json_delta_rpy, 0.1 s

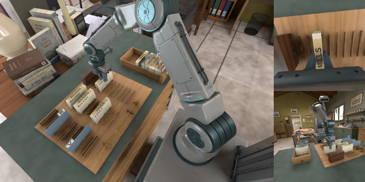R 609 -105 69, 0 0 -100, -100 0 0, 19. Base. Camera 156 260 697, 32 -50 -81, -86 -52 -2

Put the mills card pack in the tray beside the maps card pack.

{"arm": {"grip": 0.00}}
